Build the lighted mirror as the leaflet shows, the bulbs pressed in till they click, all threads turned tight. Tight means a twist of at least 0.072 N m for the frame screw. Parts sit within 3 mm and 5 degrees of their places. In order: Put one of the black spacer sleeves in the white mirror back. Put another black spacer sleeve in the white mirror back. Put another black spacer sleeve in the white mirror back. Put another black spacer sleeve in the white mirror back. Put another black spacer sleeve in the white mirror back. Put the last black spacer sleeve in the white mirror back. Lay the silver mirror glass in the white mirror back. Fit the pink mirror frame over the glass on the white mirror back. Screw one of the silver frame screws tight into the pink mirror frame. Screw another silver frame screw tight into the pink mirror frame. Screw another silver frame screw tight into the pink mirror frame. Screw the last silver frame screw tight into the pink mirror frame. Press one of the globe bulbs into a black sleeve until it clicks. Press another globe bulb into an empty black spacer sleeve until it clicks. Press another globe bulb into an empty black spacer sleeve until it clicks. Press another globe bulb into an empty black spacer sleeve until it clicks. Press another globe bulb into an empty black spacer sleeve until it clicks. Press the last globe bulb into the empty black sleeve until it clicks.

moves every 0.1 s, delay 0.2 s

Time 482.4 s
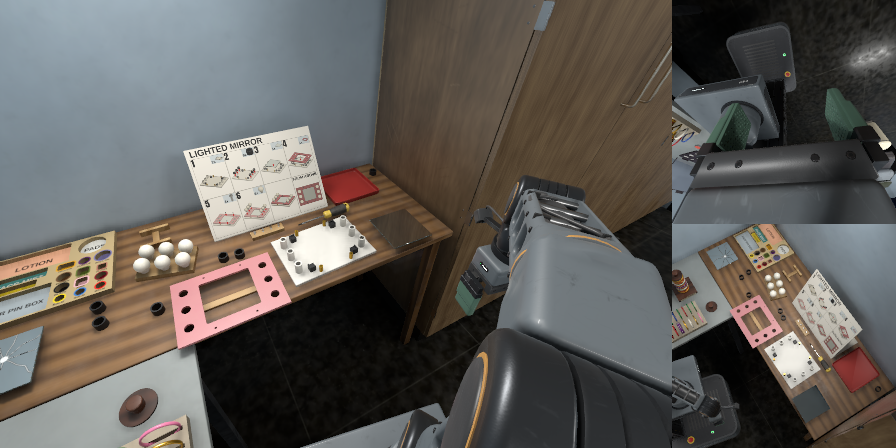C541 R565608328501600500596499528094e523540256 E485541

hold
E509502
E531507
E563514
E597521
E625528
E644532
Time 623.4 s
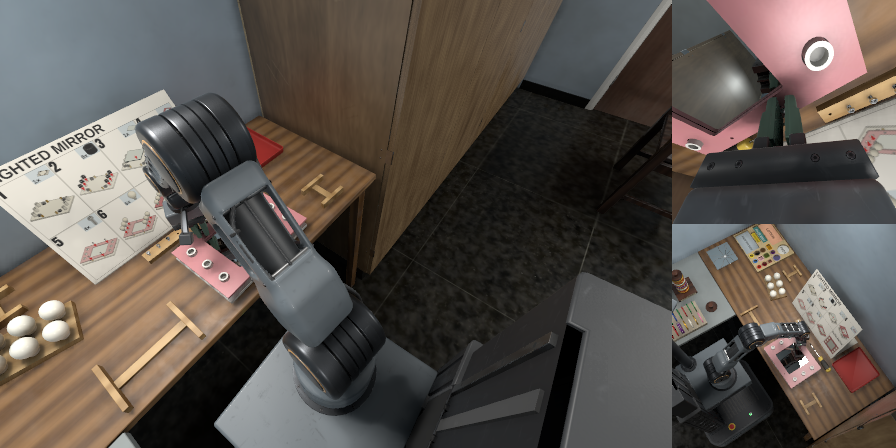C553 R411657364500600500408500461007e459555318 E445553

R500500500500562499500
R501500500499562499500
R501500500499562500500
R501500500500562500500
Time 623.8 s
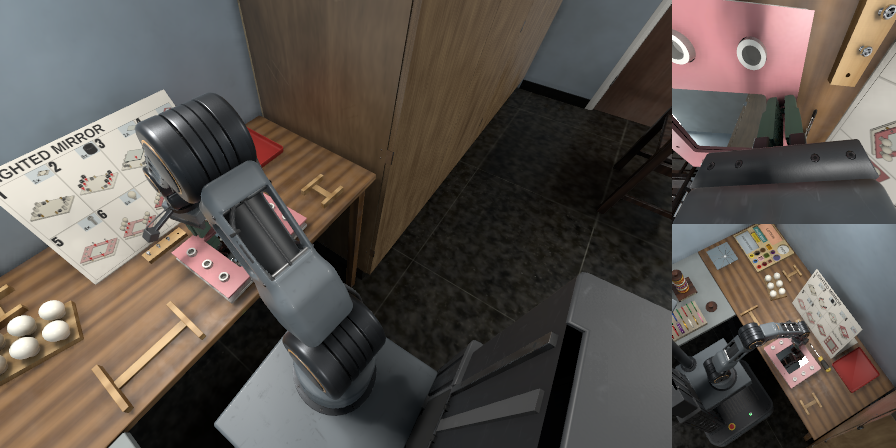C553 R411657364500600501410499543007e459555318 E445553

R501500500500563499500
R501500500500562499500
R501500500499562499500
R501500499499562500500
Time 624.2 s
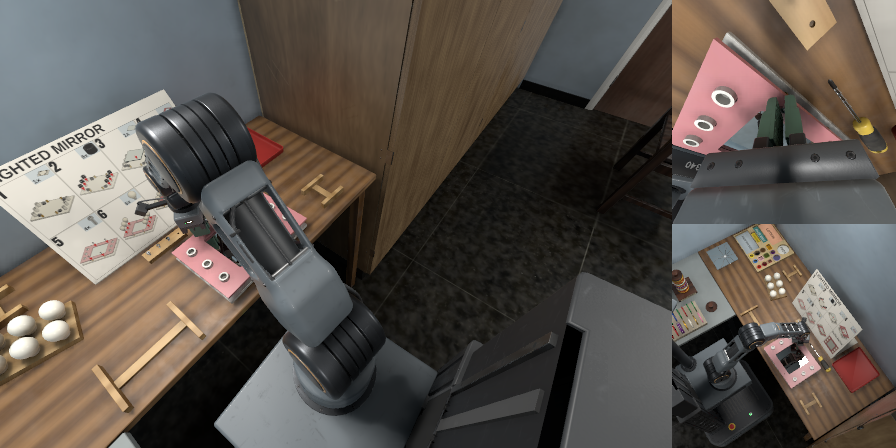C553 R411657364499600501477499597007e459555318 E445553

R501500499500563500500
R501500499500562499500
R501500499499561499500
R501500499499562500500
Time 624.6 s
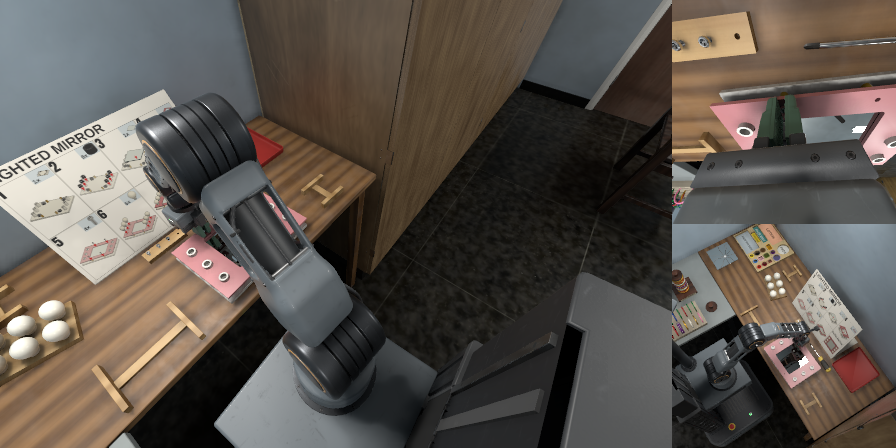C553 R411657364499600501561500579007e459555318 E445553

R501500499499563500500
R501500499499562500500
R500500499499562499500
R500500499500562499500
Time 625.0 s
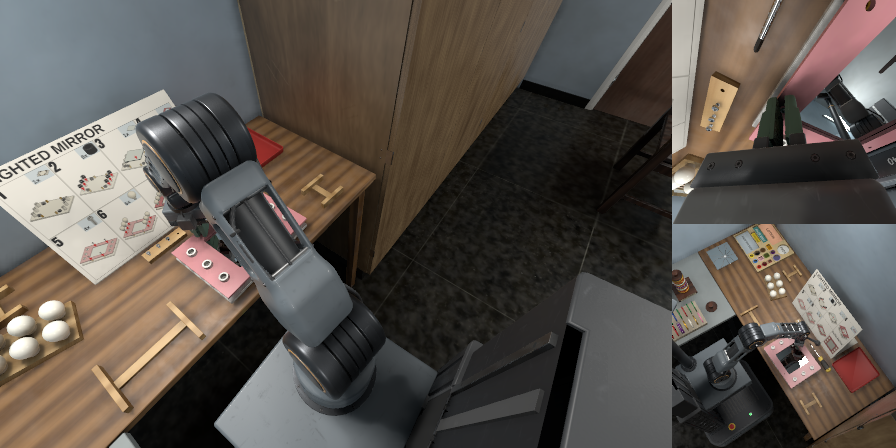C553 R411657364499600501600501502007e459555318 E445553

R500500499500562499500
R500500499500562500500
R500500499500562500500
R500500499500562500500
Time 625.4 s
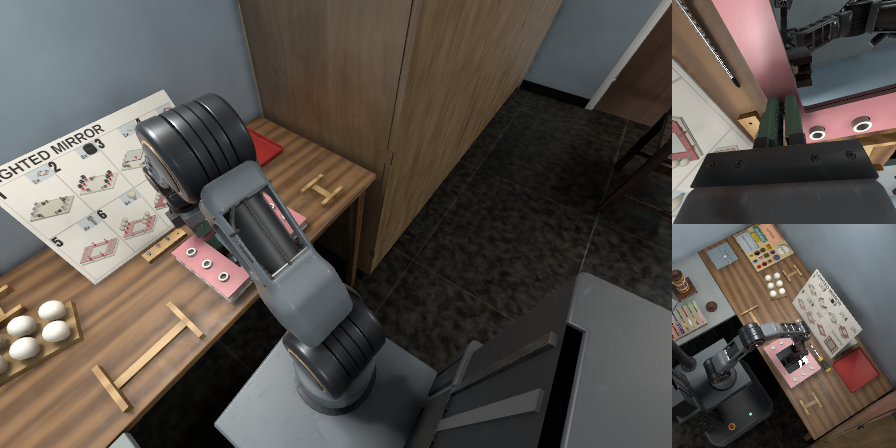C553 R411657364500600501565501424007e459555318 E445553

R500500499499561500500
R500500500499551500500
R500500500500538500510
R500500500500522500508
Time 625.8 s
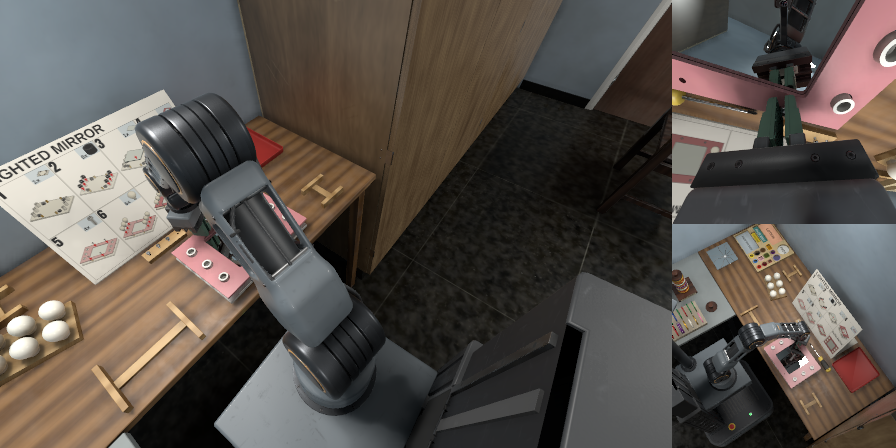C553 R411657364500600501482500402007e459555318 E445553

hold
hold
hold
hold
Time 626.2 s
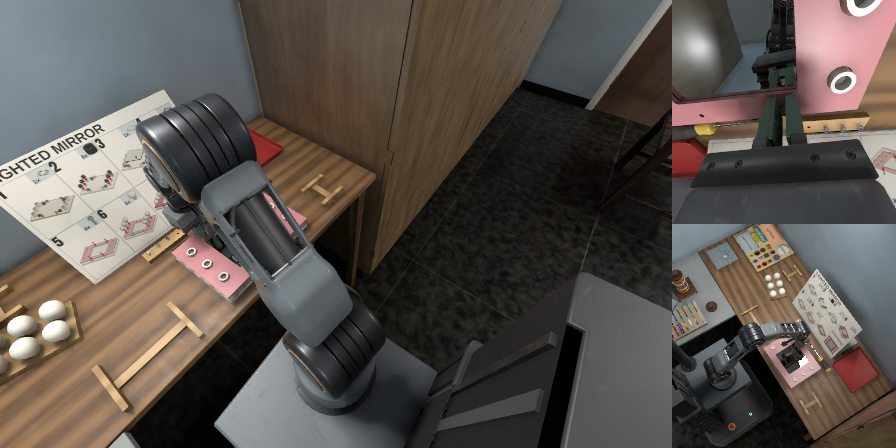C553 R411657364499600500448500414013e459555318 E445553

R500500500500497500500
R500500500500483500500
R500500500500466500500
R500500500500451500500
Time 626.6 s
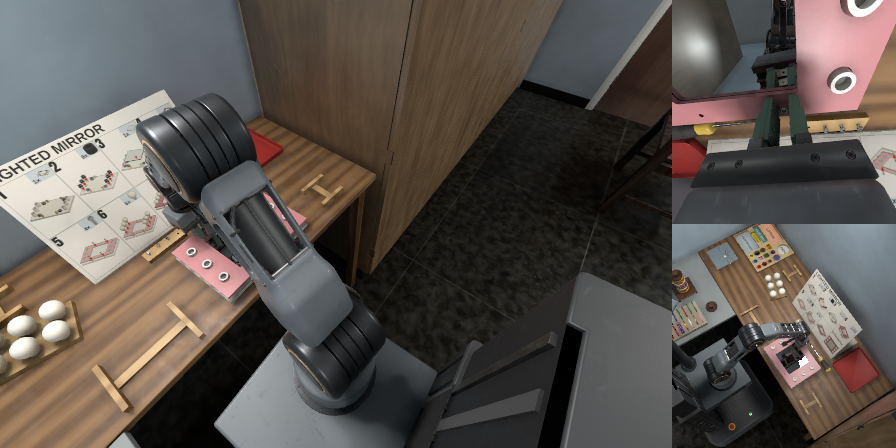C553 R411657364499600500450500413015e459555318 E445553

R500500500500443500500
R500500500500438501500
R500500500500438501500
R500500500500438500500
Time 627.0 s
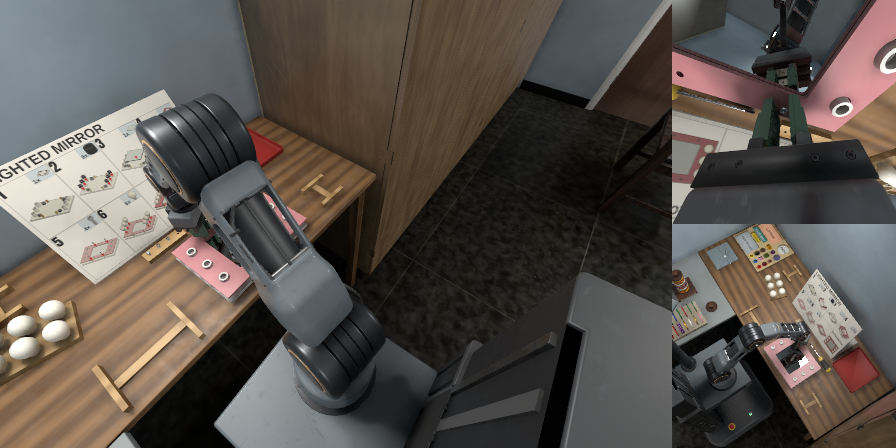C553 R411657364500600500510500401015e459555318 E445553

R500500500500438500500
R500500500500438500500
R500500500500439501500
R500500500500438501500
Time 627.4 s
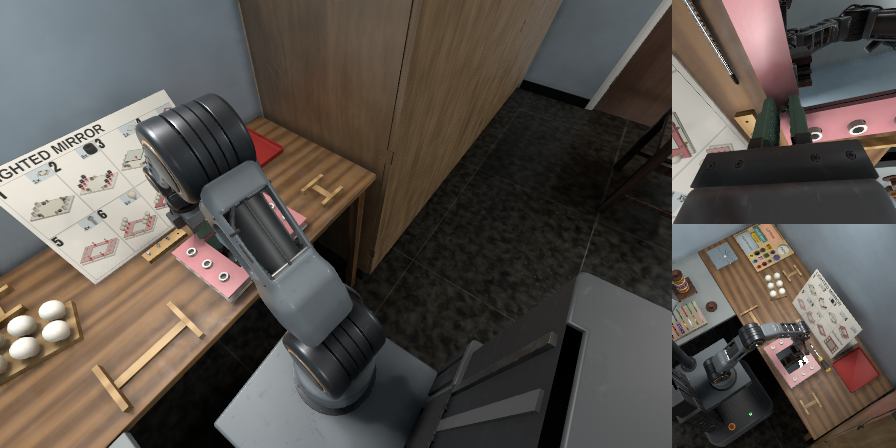C553 R411657364500600500584500446015e459555318 E445553

R500500500500438500500
R500500500500438500500
R500500500500438500500
R500500500500438501500
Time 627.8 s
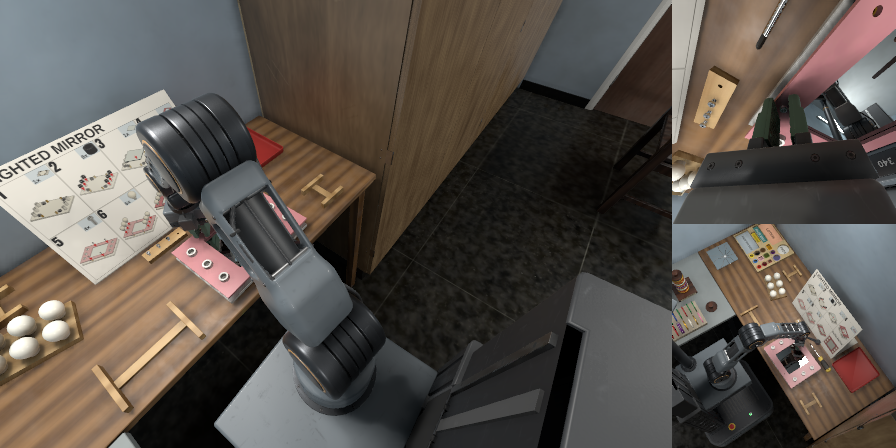C553 R411657364500600500595500531015e459555318 E445553

R500500500500438501500
R500500500500438500500
R500500500500438500500
R500500500500438500500
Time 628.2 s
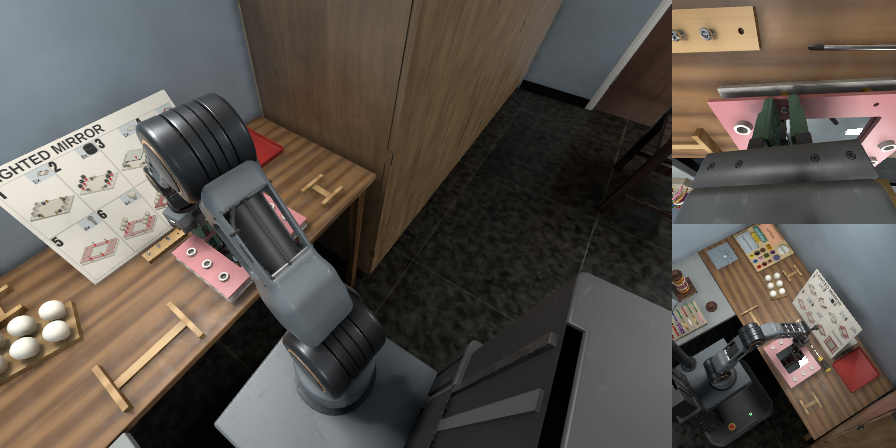C553 R411657364499600500536500593015e459555318 E445553

R500499500500438501500
R500499500500438501500
R500500500500438501500
R500501500501438500500
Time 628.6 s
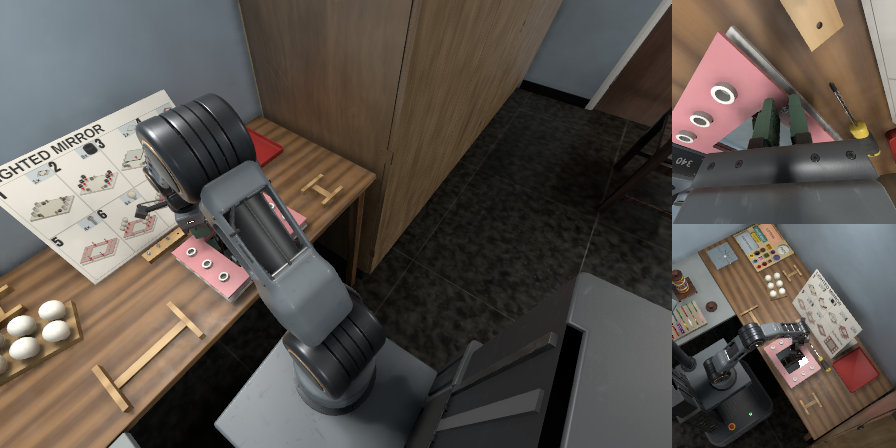C553 R411657364500600500450500586015e459555318 E445553

R500500500501438500500
R500500500500438500500
R500500500500440501485
R500500500500450501500
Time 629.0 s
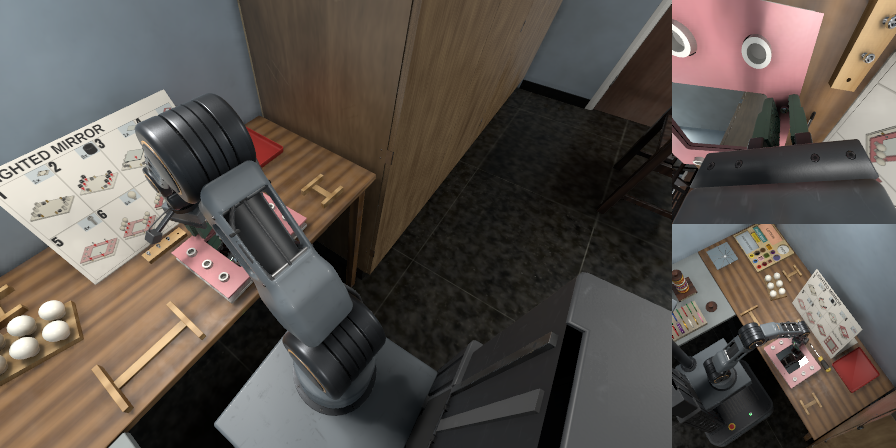C553 R411657364500600501401500516015e459555318 E445553

R501499500500462500500
R500500500500478500500
R500500500
hold
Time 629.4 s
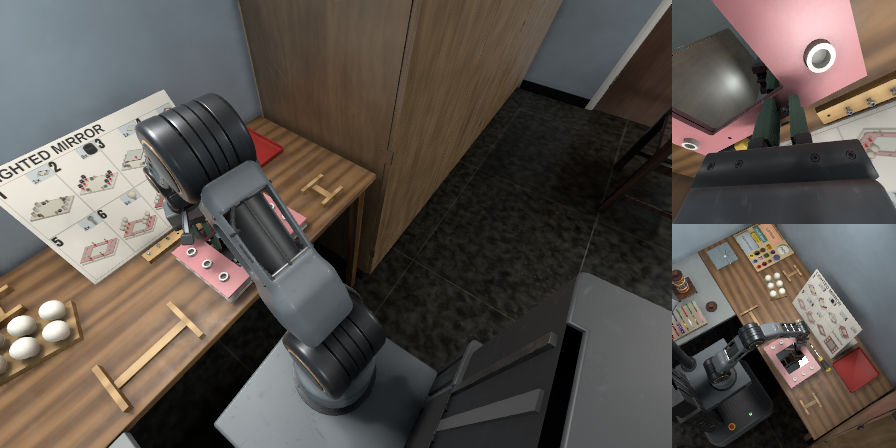C553 R411657364500600500416500446014e459555318 E445553

hold
hold
hold
R500500500500517500500
R500500500500536500500
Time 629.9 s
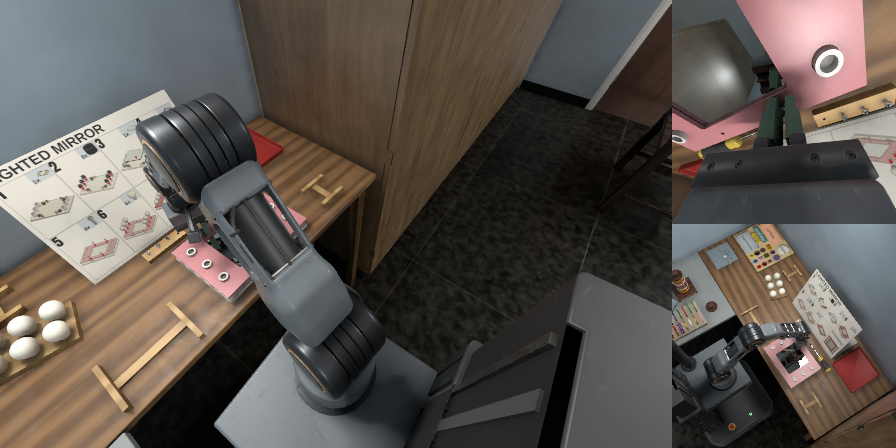C553 R411657364499600500420500440007e459555318 E445553

R500500500500550499500
R500500500500557499500
R500500500500561500500
R500500500500562500500
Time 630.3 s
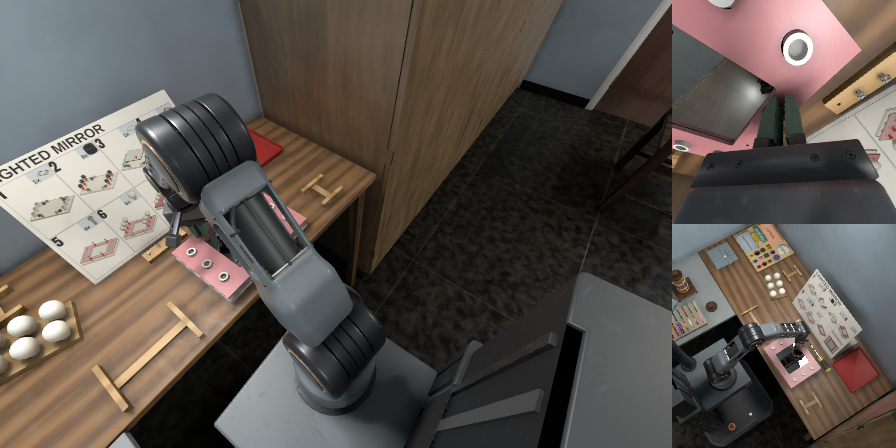C553 R411657364500600501401500489007e459555318 E445553

R501500500499562500500
R501500500499562500500
R501500500499562499500
R501500500500562499500
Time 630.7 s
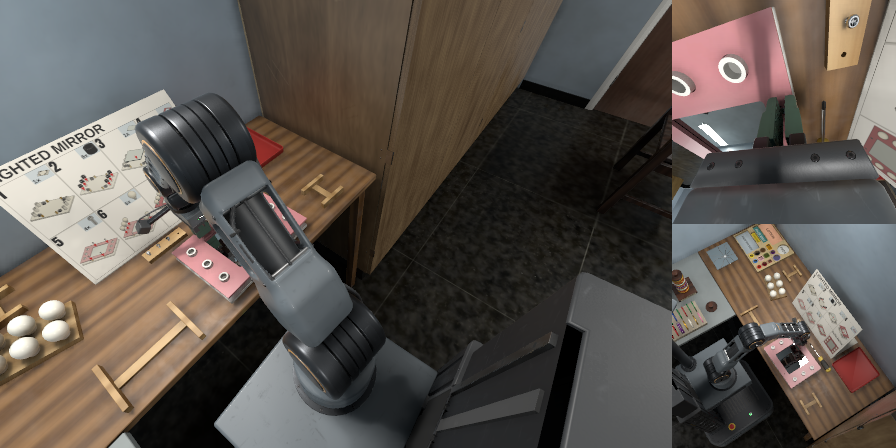C553 R411657364499600500429499570007e459555318 E445553

R501500500500562499500
R501500500500561499500
R501500499499562499500
R501500499499562500500
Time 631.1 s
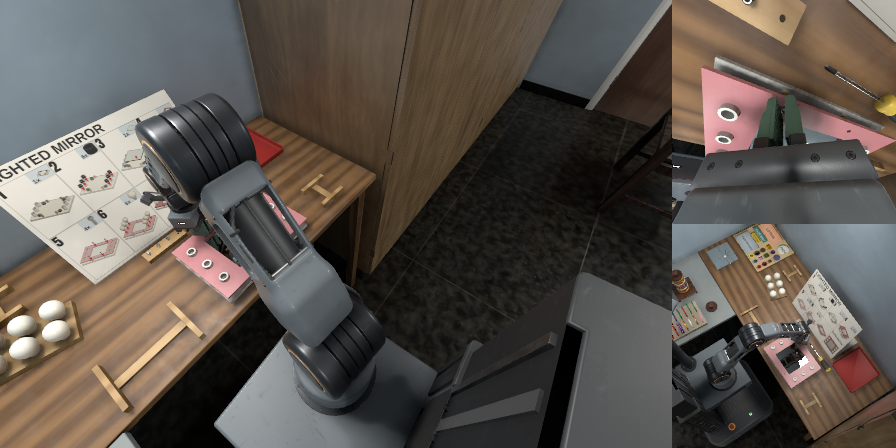C553 R411657364499600501510499600007e459555318 E445553

R501500499499562500500
R501500499499562500500
R501500499499562499500
R501500499499562499500
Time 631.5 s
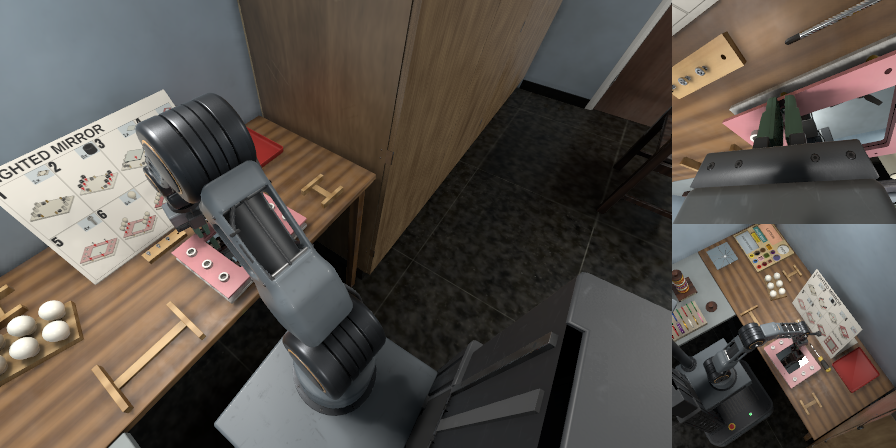C553 R411657364499600501583500555007e459555318 E445553

R501500499500562499500
R501500499500562500500
R500500499500562500500
R500500499499562500500
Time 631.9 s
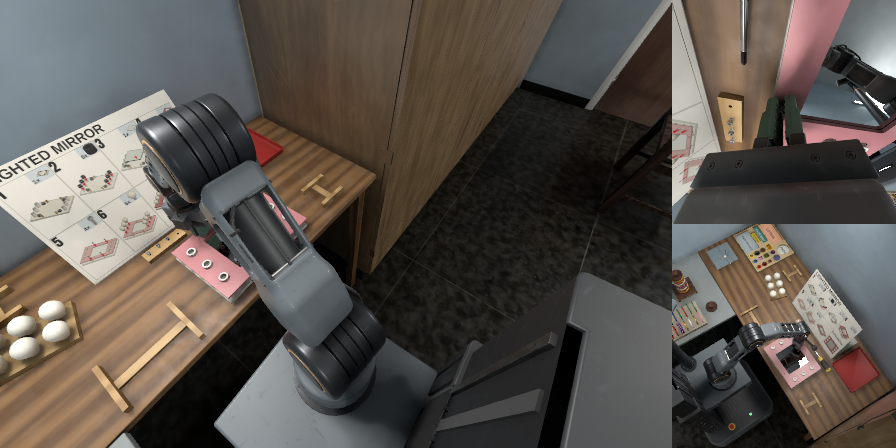C553 R411657364500600501595500470007e459555318 E445553

R500500499499562500500
R500500499500562499500
R500500499500563499500
R500500499500560500500
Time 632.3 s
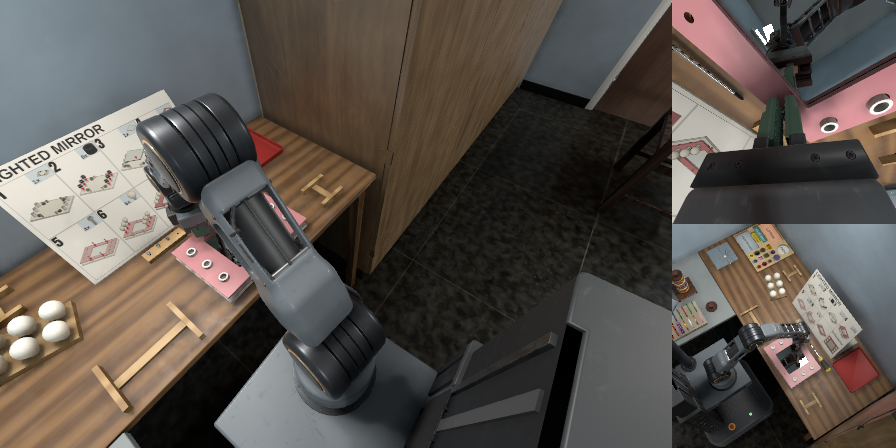C553 R411657364499600500536501407007e459555318 E445553

R500500499500551500500
R500500500500539500510
R500500500499521500508
hold
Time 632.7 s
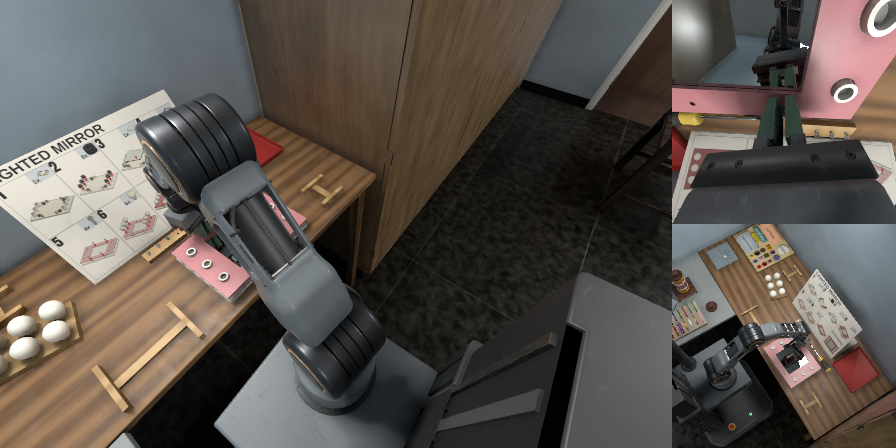C553 R411657364500600501459501409007e459555318 E445553

R500500500500501500500
R500500500500497500500
R500500500500483500500
R500500500500467500500
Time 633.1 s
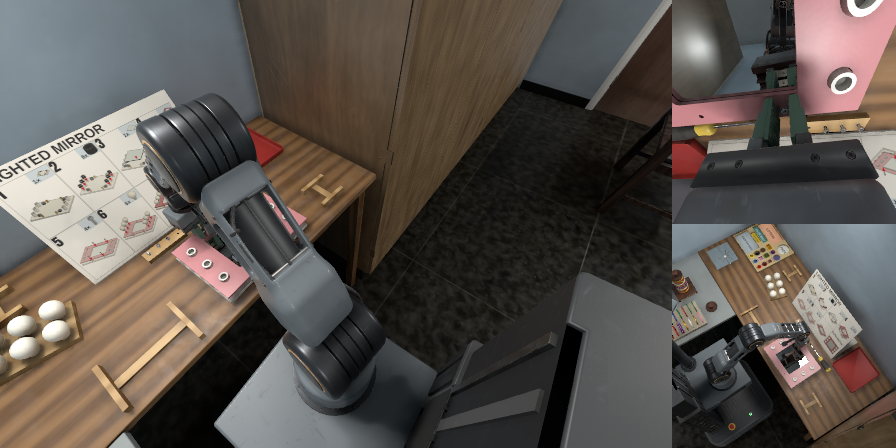C553 R411658364500600500449500414015e459555318 E445553

R500500500500453500500
R500500500500445501500
R500500500500442501500
R500500500500441501500
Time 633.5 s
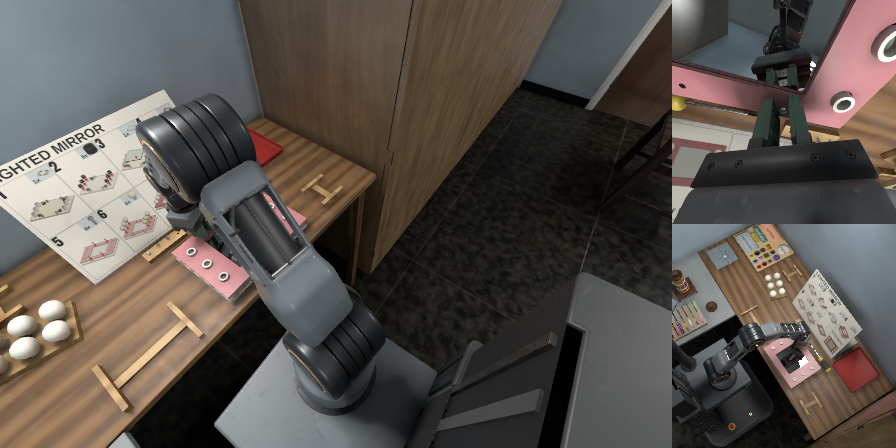C553 R411658364500600500498500400015e459555318 E445553

R500500500500441500500
R500500500500441500500
R500500500500441500500
R500500500500441501500
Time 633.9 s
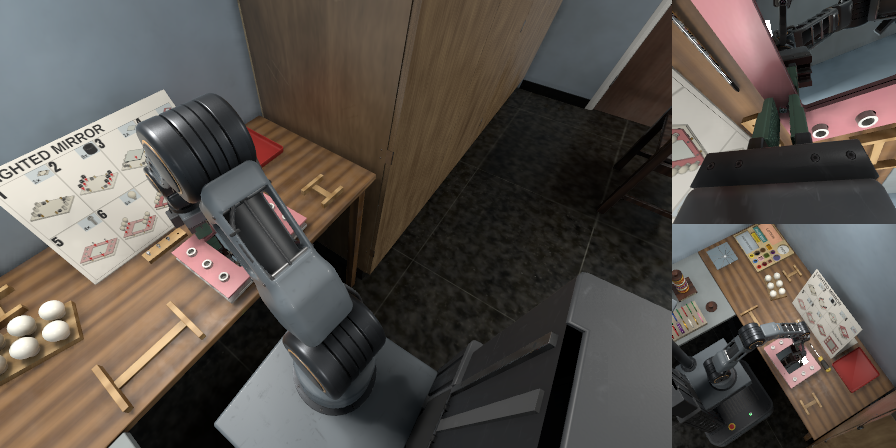C553 R411658364500600500573500432015e459555318 E445553

R500500500500441501500
R500500500500441501500
R500500500500440500500
R500500500500440500500
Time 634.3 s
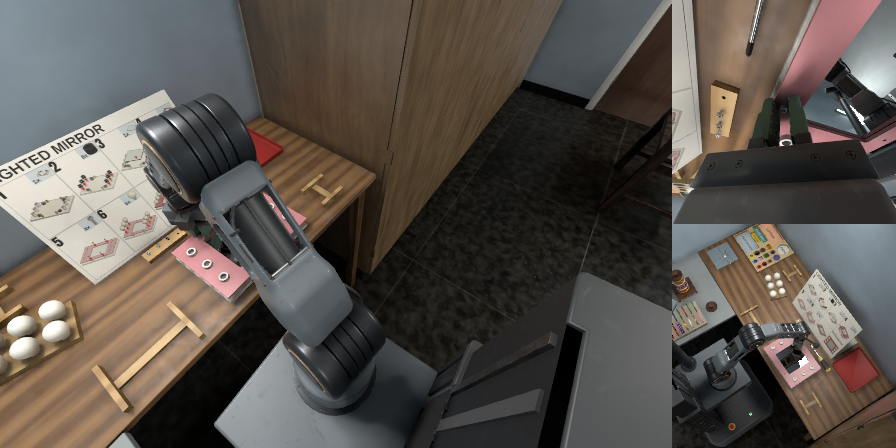C553 R411658364499600500600501510015e459555318 E445553

R500500500500440500500
R500500500500441501500
R500500500500441501500
R500499500500441501500
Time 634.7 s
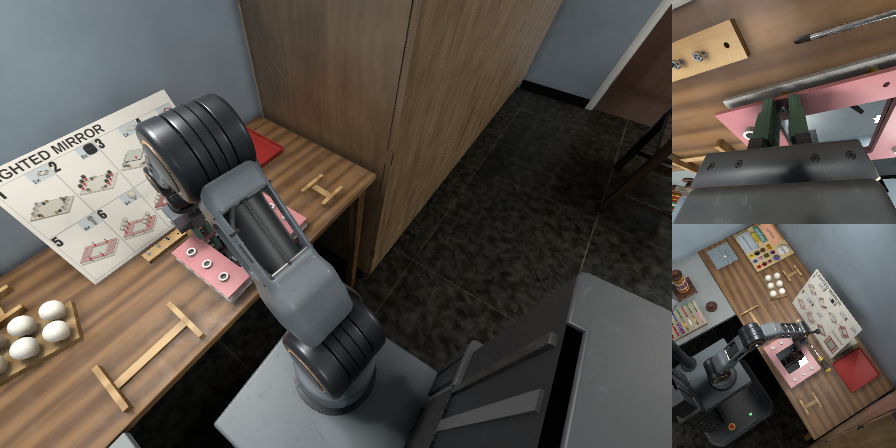C553 R411658364500600500558500582015e459555318 E445553

R500499500501441500500
R500500500501442500485
R500501500500451500500
R500500500500463500500
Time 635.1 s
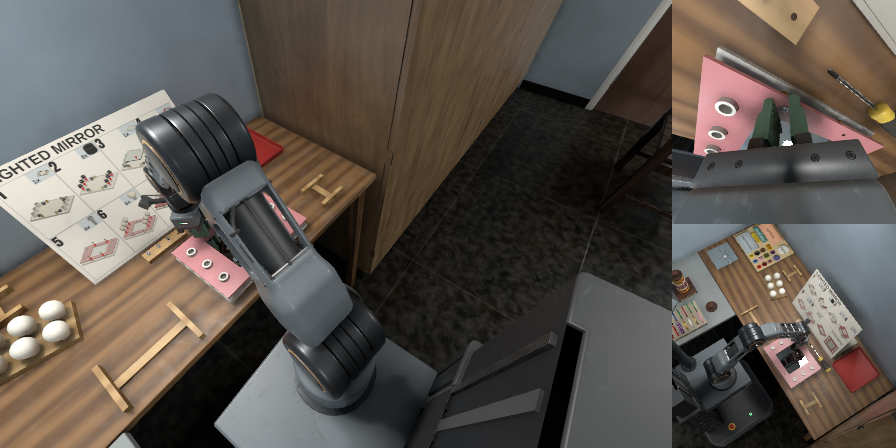C553 R411657364500600501477499597015e459555318 E445553

R500500501500480500500
R500500500500493500500
hold
hold
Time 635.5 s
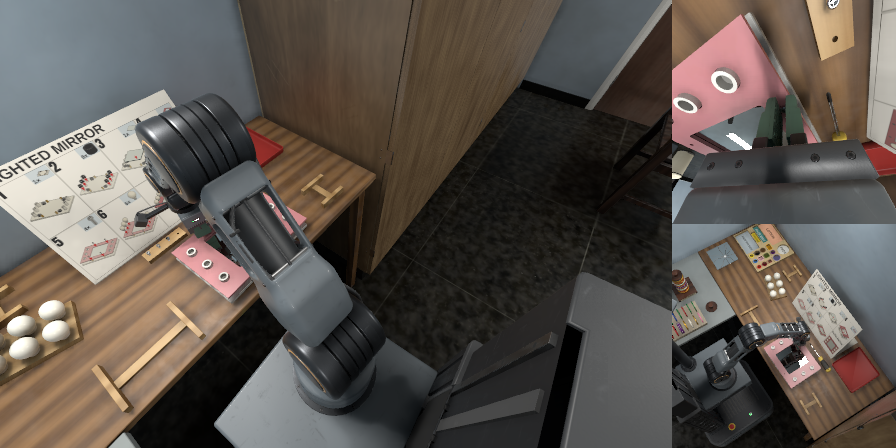C553 R411657364500600501437499578008e459555318 E445553

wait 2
R500500500500516500500
R500500500500534500500
R500500500500548500500
R500500500500555500500
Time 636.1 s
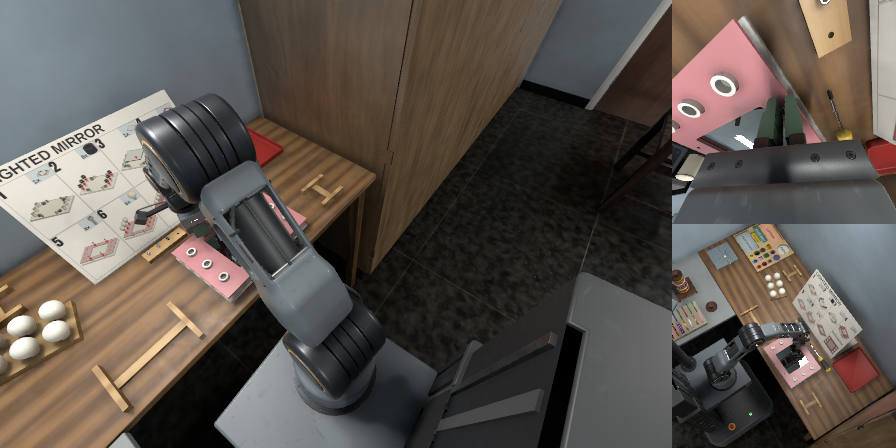C553 R411657364500600501450499586007e459555318 E445553

R500500500500559500500
R500500499500560500500
R500500499499559500500
R500500499499559500500
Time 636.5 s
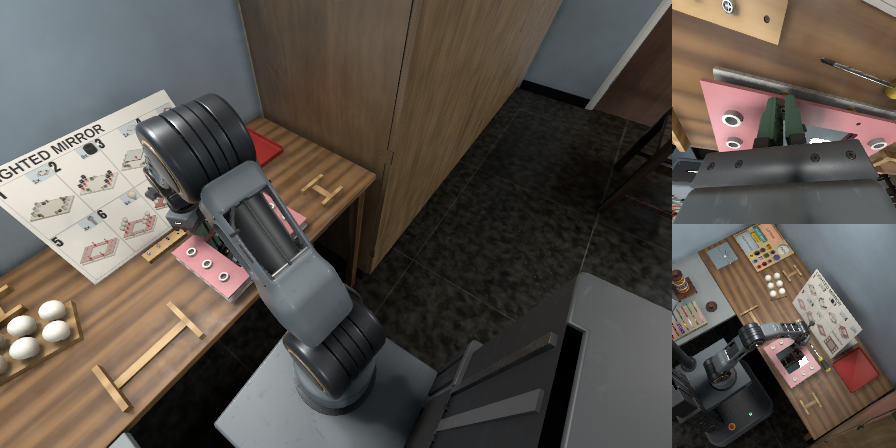C553 R411657364500600501526499597007e459555318 E445553

R501500499499559499500
R501500500500560499500
R500500500500559500500
R500500500500483500500
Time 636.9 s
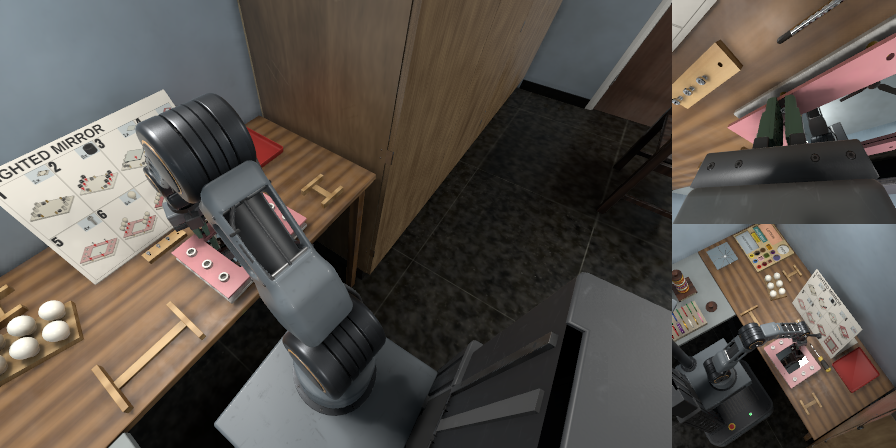C553 R411658364500600500590500545007e459555318 E445553

hold
hold
hold
hold
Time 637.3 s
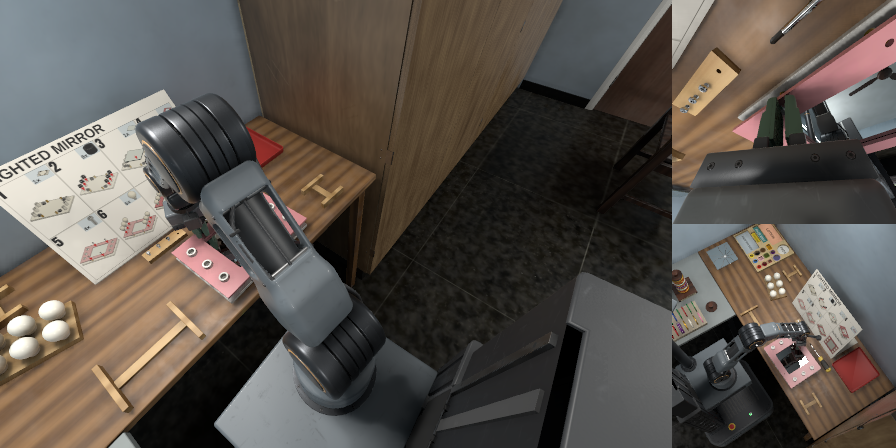C553 R411658364500600500588500548007e459555318 E445553

R500500500500518500500
R500500500500536501500
R500500500500548500500
R500500500500553500500
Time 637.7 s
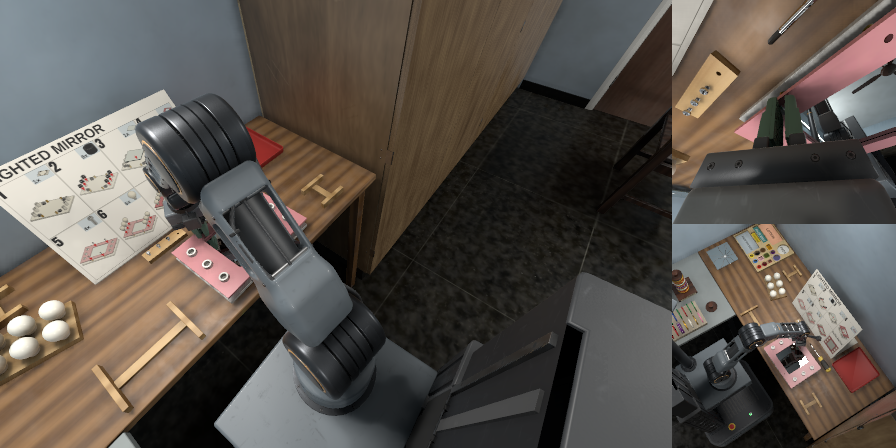C553 R411658364500600500594500534007e459555318 E445553

R500500500500555500500
R500500500500556500500
R500500500499557500500
R501500500499557500500
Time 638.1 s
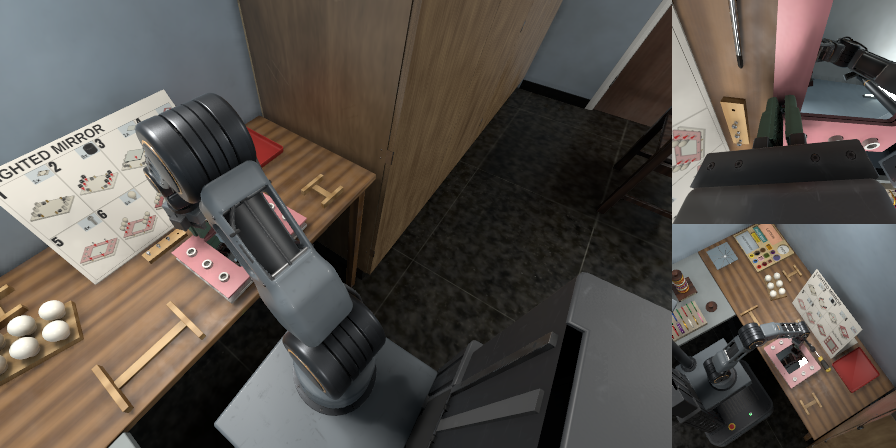C553 R411658364499600501592501461007e459555318 E445553

R501500500500552500500
R501500500500543499500
R500500500500526499500
R500500500500511500500
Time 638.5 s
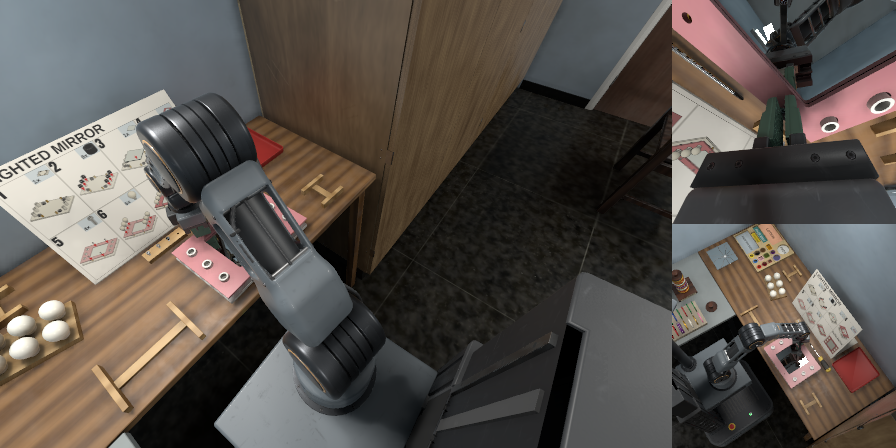C553 R411658364499600501539501408007e459555318 E445553

hold
hold
R500500500500500500510
hold
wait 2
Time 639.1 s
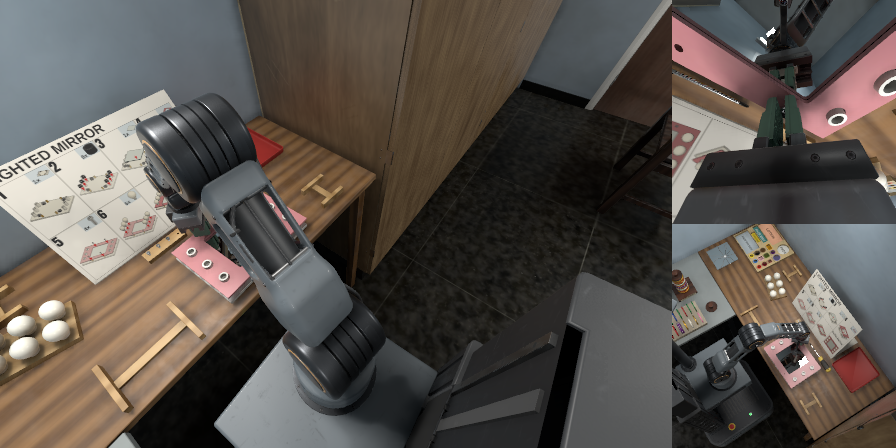C553 R411658364499600501523501403007e459555318 E445553

hold
hold
R500498500
R500491500
R499484500500498500500
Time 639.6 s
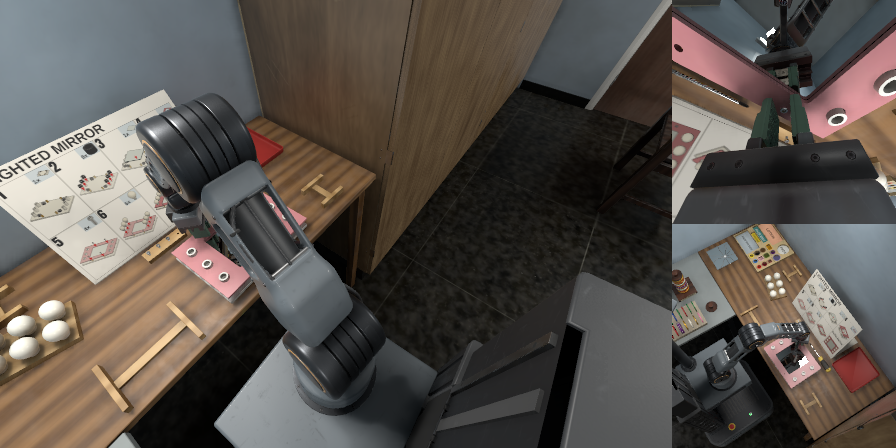C553 R411658364499600501523501403017e459555318 E445553

R496484499500490500500
R492488499500480500500
R489495499500472500500
R487500500500467500500
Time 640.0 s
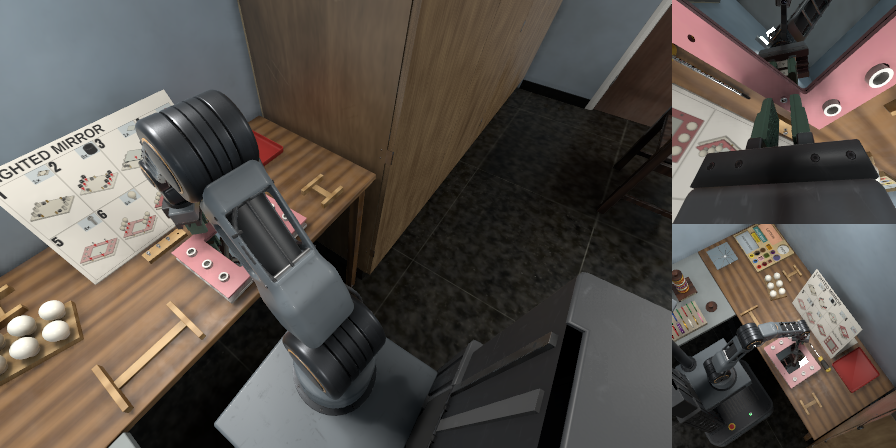C553 R410652364499600501529501404017e460553317 E445553

R487503499500464500500
R486502499500464500500
R487502499500464500500
R486502499500464501500
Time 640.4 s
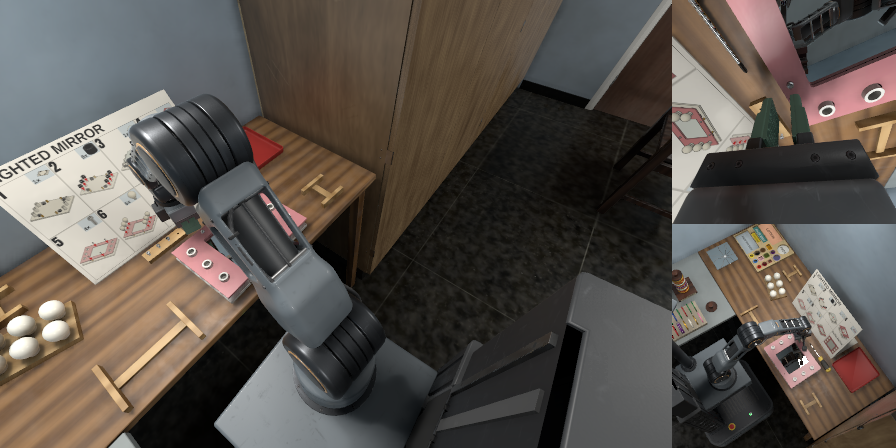C553 R405652363499600500568501427017e458555317 E445553

R486502499500464501500
R486502499500464500500
R486502499500464500500
R487502499500464500500
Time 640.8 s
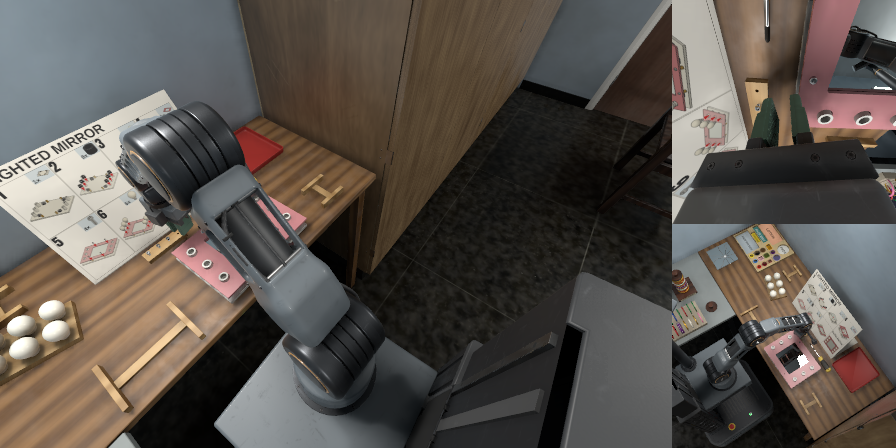C553 R399652363499600500595501470017e455557317 E445553

R487502499500464500500
R486502499500464500500
R486502499500464500500
R487502499500465501500
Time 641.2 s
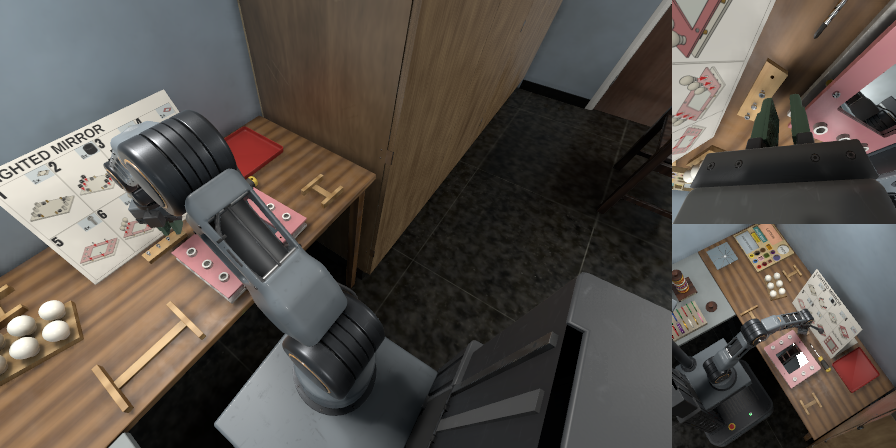C553 R394653362500600500598500522017e451560318 E445553

R488502499500468501500
R490503499500473500500
R494508499500483500500
R497513500500491500500
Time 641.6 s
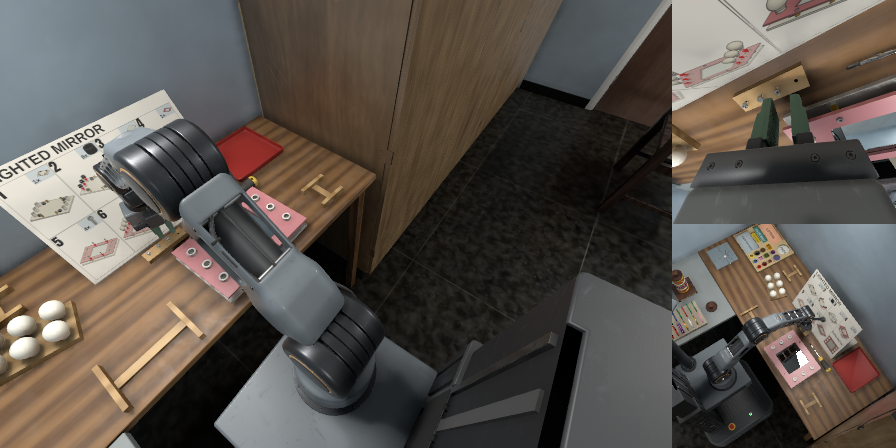C553 R388654362499600500575500566017e448564318 E445553

R499510500
hold
R500500500
hold
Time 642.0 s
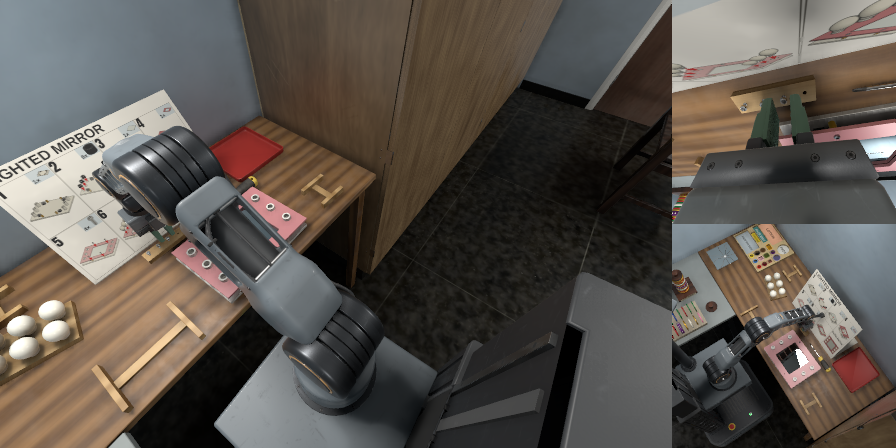C553 R386658362500600500563500578017e446566319 E445553

hold
hold
R501500500
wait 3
R500504500
R500508500
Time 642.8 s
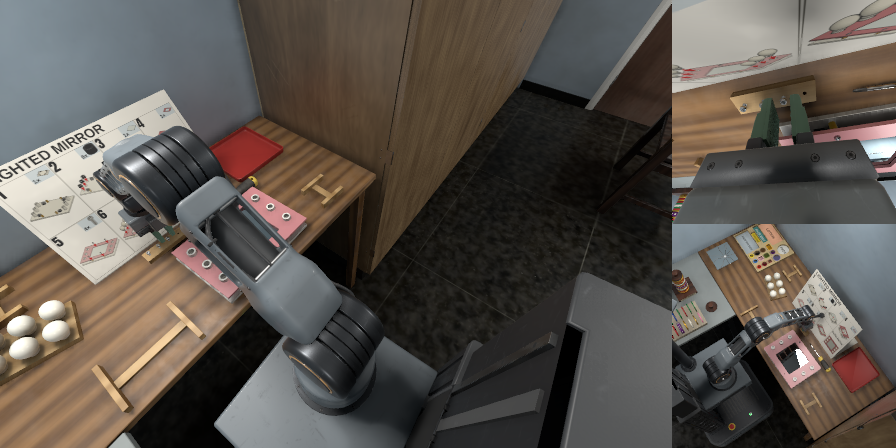C553 R387658362500600500563500578017e446566319 E445553

R500510500500499500500
R500509500
R500506500
hold
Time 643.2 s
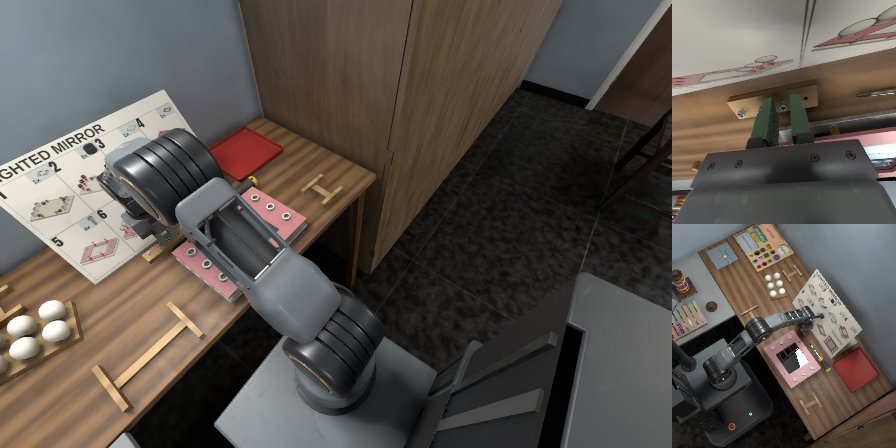C553 R387661362500600500563500578017e445567319 E445553

hold
R500499500500500500482
hold
hold
hold
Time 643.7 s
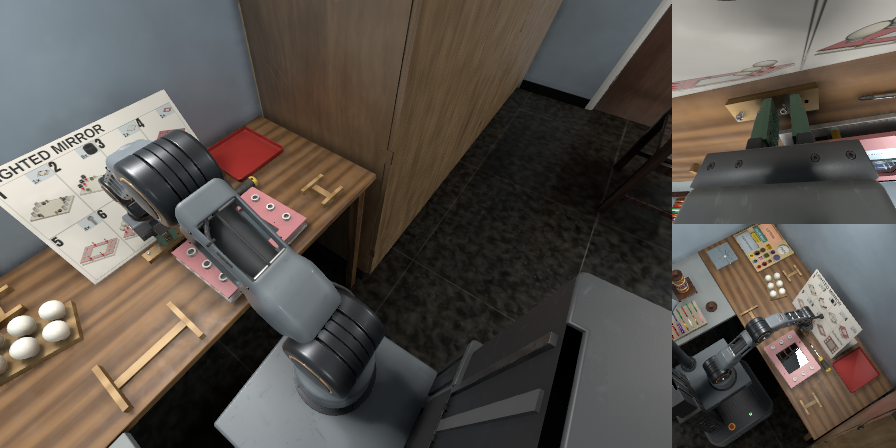C553 R387662362500600500562500578017e445568319 E445553

hold
hold
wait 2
R500492500
R502483500500498500500
